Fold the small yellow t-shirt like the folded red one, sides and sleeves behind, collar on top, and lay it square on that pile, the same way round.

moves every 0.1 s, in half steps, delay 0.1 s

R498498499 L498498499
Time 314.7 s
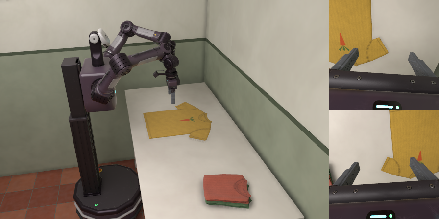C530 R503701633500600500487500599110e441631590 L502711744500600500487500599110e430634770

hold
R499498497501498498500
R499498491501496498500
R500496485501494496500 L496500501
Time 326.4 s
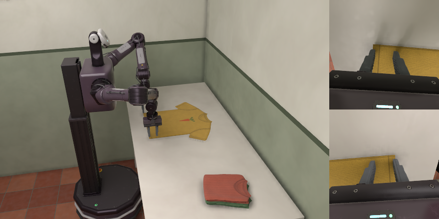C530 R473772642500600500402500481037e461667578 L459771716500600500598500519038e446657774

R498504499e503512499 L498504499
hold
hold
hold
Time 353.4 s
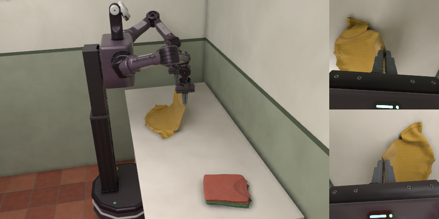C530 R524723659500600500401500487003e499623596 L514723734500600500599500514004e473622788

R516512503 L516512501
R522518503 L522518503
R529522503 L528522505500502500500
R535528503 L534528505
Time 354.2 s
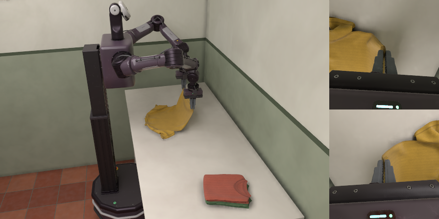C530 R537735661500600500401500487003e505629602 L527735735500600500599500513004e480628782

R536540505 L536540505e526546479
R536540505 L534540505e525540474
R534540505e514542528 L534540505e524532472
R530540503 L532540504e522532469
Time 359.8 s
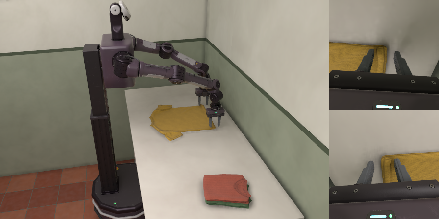C530 R573771665502600500401502487044e509666640 L563771740501600500599499514044e494667748

R490504499502500486500 L490502499502500486500
R496500499502500486500 L496500499502500486500
R504498501502500486500 L503498499500500487500
R510496501502500488500 L510496503500500487500
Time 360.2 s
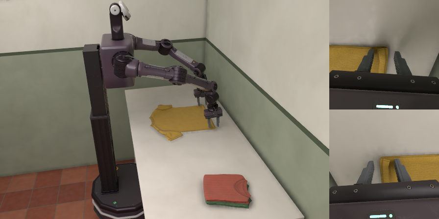C530 R573771665512599502402512486044e511663629 L562771740511599502598488513044e493664759

R512496502501500490500 L514496502501500490500
R515496500501500492500 L516496503501500490500
R516496501501500492500 L516496501501500490500
R518496502501500490500 L516494503501500492500
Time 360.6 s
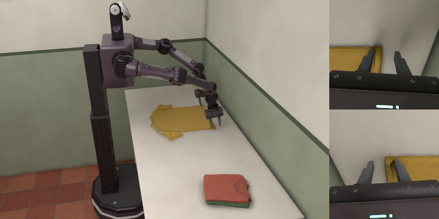C530 R576771666519598502403519487044e511663626 L566771741519598502597480513044e492664762

R518496504501500490500 L518496502501500492500
R518496502501500490500 L518496502501500490500
R518496502503500490500 L518496504503500490500
R518496502502500492500 L520496504503500490500
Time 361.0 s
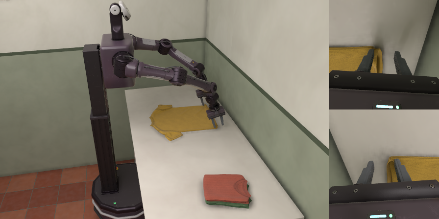C530 R581771667526596503404526487044e511663627 L571770741526597503596474513044e492664762

R518494502501500492500 L518498502501500490500
R518494502501500490500 L518496504501500490500
R518496502501500490500 L517494505501500492500
R516496501501500492500 L516494503500500494500
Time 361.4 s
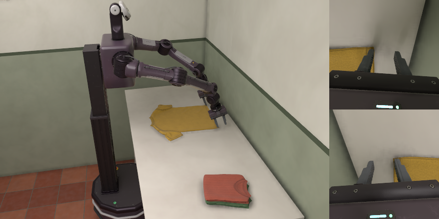C530 R586770667532594505406533487044e510664627 L576770742532594505594467513044e492665761

R514492502 L515492500500500494500
R510486501501500498500 L510486501
R504478501 L506478502
R501468498500500500500 L500468500499500502500
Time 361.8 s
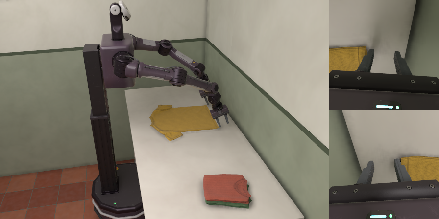C530 R590768668535594505407535487044e510665628 L579768743536593504593464513044e492665760

R494462498499500502500 L492464499501500504500
R489464496498500506500 L488462498500500506500
R488468498499500508500 L487468500499500508500
R490480499500500506500 L492480499
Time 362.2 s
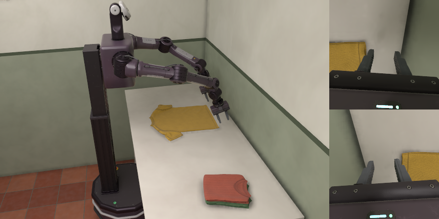C530 R589761667533594504406533487044e511660626 L578761742532595504594468513044e493661762

L494492498
R496498499
L496498501
hold
hold
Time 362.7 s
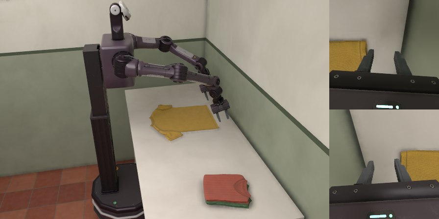C530 R588759667531595504406531487044e511659626 L578759742531595504594469512044e493659762

R497498501 L498498499
R499498502 L502498501
hold
R498498499
hold
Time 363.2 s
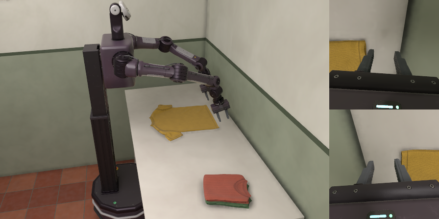C530 R589759668531595504406531487044e511659627 L579760742531595504594469512044e493660761

L496498501
hold
L494496500500502500500
R494494498500498500500 L492494499500504500500
R494492500499494502500 L490490499502508501500
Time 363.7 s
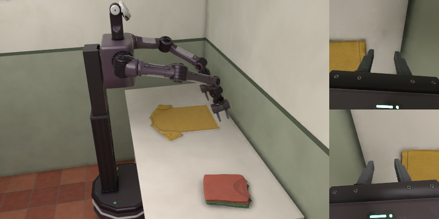C530 R589759668531595504406531487044e511659627 L579759742531595504594469512044e493660761

R493488502497492501500 L484488497502512501500
R491486501497490501500 L482484496501518503500
R489484503497488501497 L478480497503522503500
R488482505497486503500 L472478495503524503500
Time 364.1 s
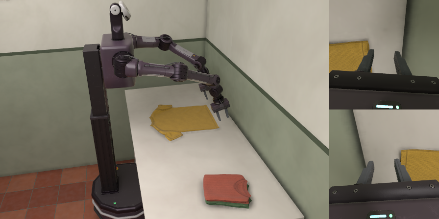C530 R588758668529595505406530481044e512657626 L576757742530595502595470503044e492657765

R488480505497484503500 L468476494503528503497
R487478507497482503500 L466474494505532504500
R486476506496480505500 L464474493505532504500
R485476508496480505500 L463474490505532504500
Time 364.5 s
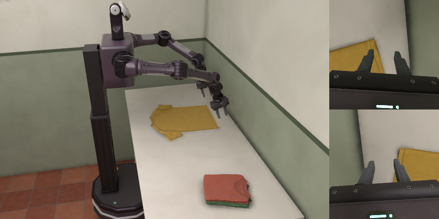C530 R586754670527596506409527469041e512654626 L570752741528596499594473481044e490651771

R485478508497480503500 L461474490505534504500
R485478508497480503500 L459476489505534504500e493470510
R485480508496480505497e500484521 L457476491505534506497
R485480508496482505500 L457476489505534506500
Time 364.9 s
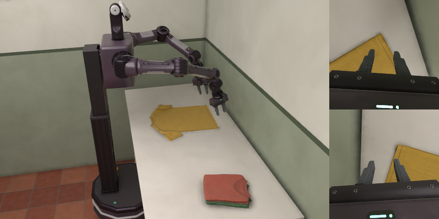C530 R584749672522597507414523455041e512650626 L562747739525597496587476457041e488644775

R486478510497482503496 L457478489505532504500
R484482510497480503500 L455482490505532504500
R486478510497480503500 L456478488505534504500
R484480510496480505500 L454480487505534506500
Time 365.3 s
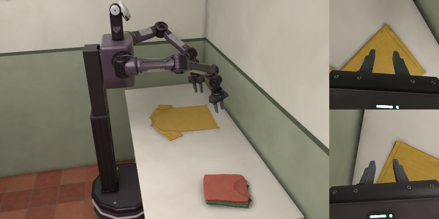C530 R581745674518598508421519442037e512645628 L553743736521598494574481435038e485638778

R482482511496480505500 L452482487505532506497
R484482512497480503500 L451482489505532504500
R484482512497480503497e499504516 L450482486505534504500
R483482514494482505500 L449482484505534504500
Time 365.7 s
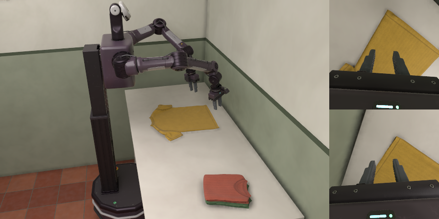C530 R578741677514599507430515430037e512642630 L543739734516599493556486418038e482633781

R483482514494482505500 L448484486505532504500e496478501
R484482516497480503500 L448484486505532504500
R483484514497480503500 L446486485505534506497
R483486514496480505500 L442488484505534506500
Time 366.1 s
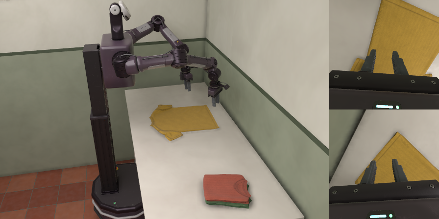C530 R575737680510599506441511420034e511640633 L532735730512599494533490406035e480628782

R483484514497480503497 L445486482505532504500
R483484515497482503500 L443488482505532504500
R483484515496482505500 L441488481505534504500
R483484515496480505500e497510529 L438488483505534506500e497480489
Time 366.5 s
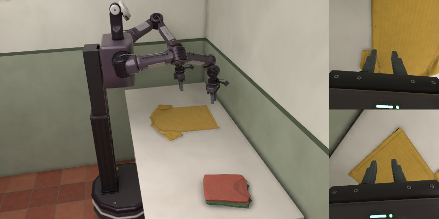C530 R572734684506600504454507412031e511638637 L520733727507600495509494401032e478624783

R482486517497480503500e498516527 L441490481505532506497
R483488515497482503500e496504526 L443492482505530504500
R483488514497484503497e495500530 L447492483503530503500
R486490512497486503500 L452492485503526503500
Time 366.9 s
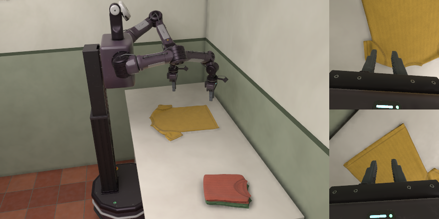C530 R569731688503600502467503406031e510638641 L507731723503600497484498401032e478620781

R486492512497488503500 L458494487503520503500
R489492509497490501500 L466496489503516503500
R490494505499492502500 L475496492502512501500
R493496502 L483498493502508501500
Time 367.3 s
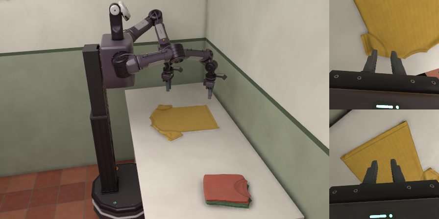C530 R567730691501600500476500403028e509637645 L498730721500600499467500405029e478618779

R496496499500498500500 L489498494
R497498497 L495498496500502500500
hold
hold
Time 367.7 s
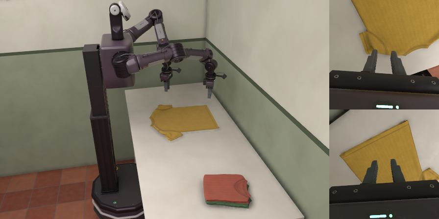C530 R566729691500600500479500402028e509637646 L496729720500600500464500407029e478618778

hold
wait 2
L499500496
R495500494
hold
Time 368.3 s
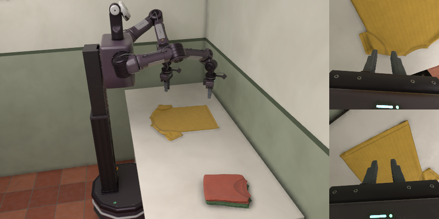C530 R566729691500600500479500402028e509637646 L497729719500600500464500407029e478618778

R497498497
hold
B500500502
B502499512
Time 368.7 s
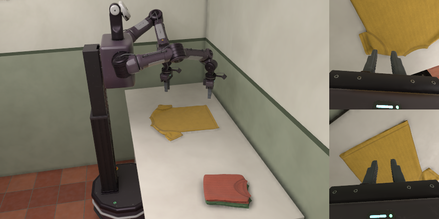C530 R566729691500600500479500402028e509637646 L497729719500600500464500407029e478618778

B504497528
B505496545
B506495557
B508494563
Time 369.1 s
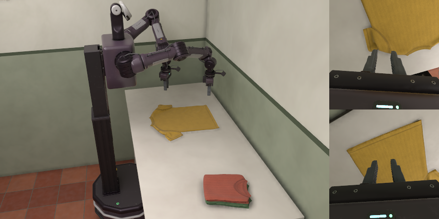C530 R567729705500600500489500401028e513637652 L494729726500600500473500404029e472618782

B508494564
B507495560
B506496552
B505496538
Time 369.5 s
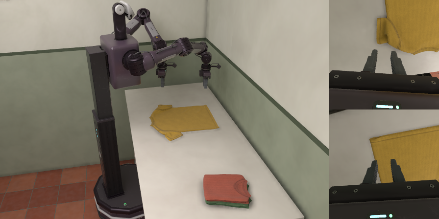C530 R563730733500600500508500400028e520637670 L488730740500600500492500400029e455618790

B503498520
hold
hold
hold
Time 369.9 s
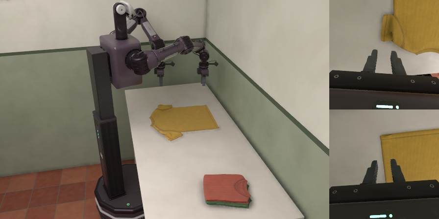C530 R561729740500600500513500401028e523636678 L486729743500600500497500400029e449618792

hold
hold
hold
R497502497 L499502497
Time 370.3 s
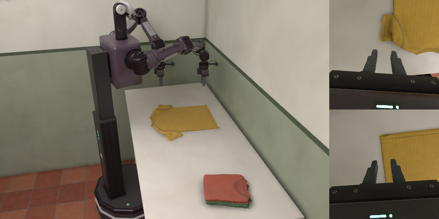C530 R561729740500600500513500401028e522637678 L486729743500600500497500400029e449618792

R497512497e496520507 L499512497e502516501
R497526495e496534507 L499526497e500530500
R499540496e496548507 L499540497e502542501
R499548497e498554508 L499550497e506548500
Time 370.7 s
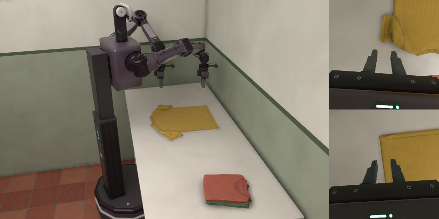C530 R561734740500600500513500401028e522640678 L486734743500600500497500400029e449621792

R497548497e498552508 L498548499e506548500
R497540497e498546508 L498540499e502542501
R497536497e496544507 L499536497e500540500
R497538497e496548507 L497540497e501544498
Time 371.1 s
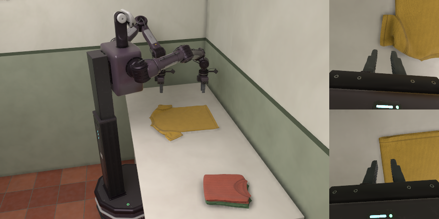C530 R561744740500600500513500401028e523650678 L486744743500600500497500400029e450631792

R499542497e496550507 L499540497e502544501
R499540497e498548508 L501538498e502542501
R497536497e498544506 L499536497e500540500
R497536495e496544505 L498538499e500540500
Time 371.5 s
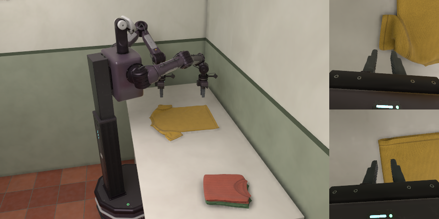C530 R561753740500600500513500401028e522659678 L486753743500600500497500400029e450640792

R497532495e496542505 L498532499e498538499
R499520497e496532505 L499520497e496528501
hold
hold
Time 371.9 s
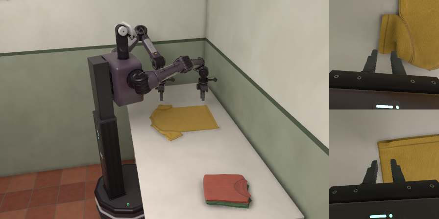C530 R561759740500600500513500401028e522666678 L486759743500600500497500400029e449648792

hold
hold
hold
R497502495 L499502497
